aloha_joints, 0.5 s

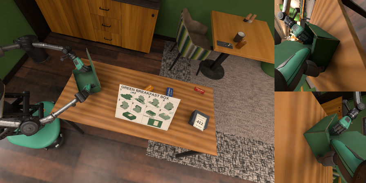R joints 69 23 -41 60 79 -66 -99, 712 -114 28, 58 7 -81, -19 98 -5, 4, tips 16 45 123, 21 64 124, 4 63 125, -12 61 120, -27 62 109. L joints 77 37 -66 73 90 -48 -81, 697 128 32, 59 1 -81, 3 100 3, 3, tips 15 -38 123, 20 -58 123, 5 -56 124, -12 -57 120, -28 -58 108. Torso joints 169. Base. Camera 783 -723 1065, 23 43 -87, 94 -34 9
[1.350, 0.650, -1.144, 1.282, 1.567, -0.832, -1.421, 0.04, 0.015, -0.038, 0.123, 0.020, -0.058, 0.123, 0.005, -0.056, 0.124, -0.012, -0.057, 0.120, -0.028, -0.058, 0.108, 1.211, 0.399, -0.710, 1.045, 1.375, -1.146, -1.733, 0.04, 0.016, 0.045, 0.123, 0.021, 0.064, 0.124, 0.004, 0.063, 0.125, -0.012, 0.061, 0.120, -0.027, 0.062, 0.109, 0.169, 0.000, 0.000, 0.000]

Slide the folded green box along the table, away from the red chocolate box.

[1.347, 0.642, -1.149, 1.279, 1.565, -0.832, -1.417, 0.00, 0.021, -0.064, 0.111, 0.020, -0.049, 0.120, 0.005, -0.044, 0.118, -0.013, -0.057, 0.119, -0.027, -0.059, 0.108, 1.207, 0.400, -0.708, 1.046, 1.376, -1.141, -1.738, 0.00, 0.018, 0.069, 0.111, 0.021, 0.057, 0.122, 0.004, 0.055, 0.122, -0.012, 0.059, 0.119, -0.028, 0.062, 0.109, 0.168, -0.021, -0.095, 0.084]
